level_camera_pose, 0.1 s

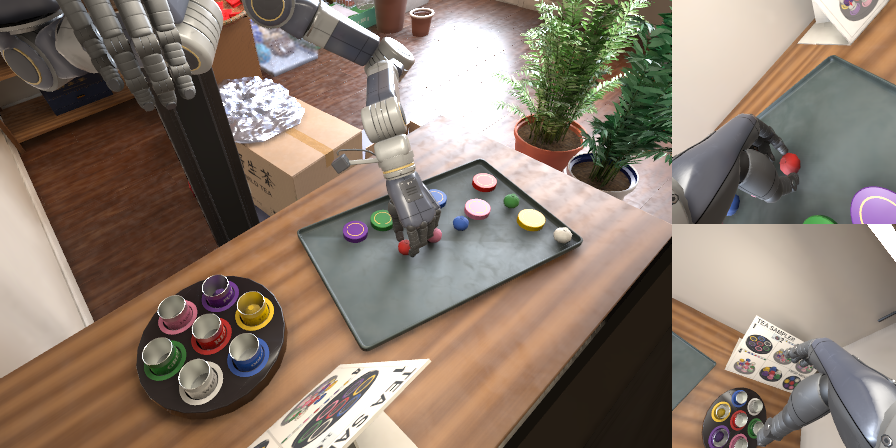R -174 155 364, 0 100 0, 49 0 -87, 96, tips 15 -12 123, 21 106 124, 4 106 125, -13 107 122, -28 104 102. L 91 597 501, 2 100 -3, -41 4 91, 16, tips 15 -25 124, 15 -69 126, 6 -43 74, -10 -40 66, -21 -39 60. Base. Camera 624, -5 73 69, 100 8 0
R457539341500600500549500413096t500500500i500500500m500500500r500500500l500500500 L523649375502600497459504591016t500500500i500500500m500500500r500500500l500500500 B500500500

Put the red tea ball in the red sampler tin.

L523649375502600497459504591013t500498500i500502500l501500499
